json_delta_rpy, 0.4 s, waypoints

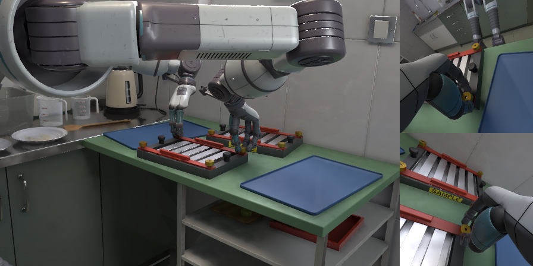R 746 -103 58, -1 1 -100, 100 -6 -1, 17, tips 22 40 152, 30 80 155, 6 74 153. L 716 182 58, 1 -1 -100, 81 59 0, 18, tips 21 -39 153, 30 -78 155, 6 -76 154. Base. Camera -315 -945 477, 69 67 -27, 71 -71 2

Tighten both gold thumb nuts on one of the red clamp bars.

{"right": {"position": {"x": -0.2, "y": 1.5, "z": -0.1}, "rotation": {"roll": -0.8, "pitch": -0.1, "yaw": -50.2}, "grip": 0.02, "thumb": {"thumb_x": 2.9, "thumb_y": 19.1, "thumb_z": -6.0}, "index": {"index_x": -1.0, "index_y": -16.9, "index_z": -5.1}, "middle": {"middle_x": 0.1, "middle_y": -2.0, "middle_z": -0.8}}, "left": {"position": {"x": 0.1, "y": 0.0, "z": -0.4}, "rotation": {"roll": 0.9, "pitch": 0.4, "yaw": -50.2}, "grip": 0.02, "thumb": {"thumb_x": 1.1, "thumb_y": -14.9, "thumb_z": -4.1}, "index": {"index_x": -0.7, "index_y": 12.2, "index_z": -4.1}, "middle": {"middle_x": 0.3, "middle_y": 4.5, "middle_z": -2.0}}, "base": {"forward": -0.1, "left": 0.0, "turn_left": 0.0}}
